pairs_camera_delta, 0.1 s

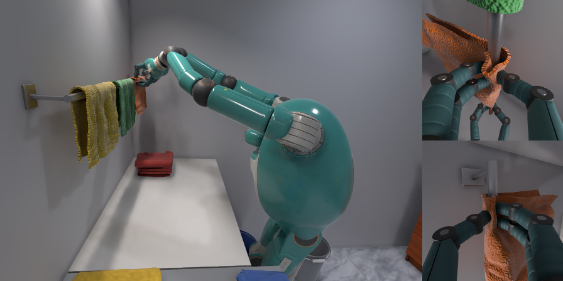R -362 -343 1262, -86 41 29, 49 81 32, 3, tips 0 -9 143, 12 11 145, -12 11 146. L -345 -289 1094, -80 29 53, -50 -81 -30, 6, tips 0 11 144, 12 -15 147, -12 -9 146. Base. Camera 1356, 6 -96 -29

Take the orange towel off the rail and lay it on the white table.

R: position x=+2 y=-2 z=+0 grip=-3 thumb thumb_x=+0 thumb_y=+4 thumb_z=-1 index index_x=+0 index_y=-2 index_z=+0 middle middle_x=+0 middle_y=-4 middle_z=-1 | L: position x=+2 y=-2 z=+0 rotation rx=-0.1 ry=+0.0 rz=+0.1 grip=-6 thumb thumb_x=+0 thumb_y=-4 thumb_z=-2 index index_x=+0 index_y=+8 index_z=-3 middle middle_x=+0 middle_y=+3 middle_z=-1 | base forward=+0 left=+0 turn_left=+0.0
